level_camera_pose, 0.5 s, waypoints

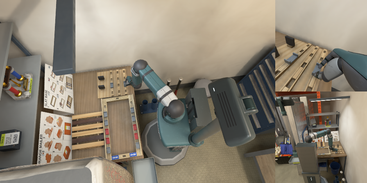R -164 1565 774, -44 89 -7, -8 3 100, 6, tips 15 32 125, 16 62 125, 6 44 74. Base. Camera 1640, -3 91 40, 100 3 0
R459891444456589493492503600006t500500500i500500500m500500500 B500500500

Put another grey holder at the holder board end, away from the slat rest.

R458899444455589493492504600006i499501500m500500499
